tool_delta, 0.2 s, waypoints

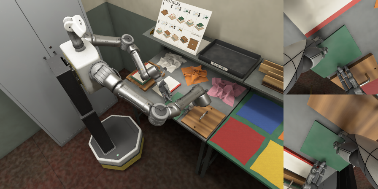R 142 1162 900, -66 20 72, 9 98 -19, 23, tips 30 104 101, 29 158 101, 6 128 133, -18 161 100. L 82 1162 953, 68 20 -71, 15 -98 -13, 22, tips 30 -105 101, 29 -157 101, 6 -128 133, -19 -159 103. Base. Camera 2050, -10 76 64, 99 14 0

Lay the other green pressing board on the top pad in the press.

R500492489521498501498t500499501i499496505m500501500r501493508 L500509488478500499499t500501500i500503503m500500500r500503503 B500500500
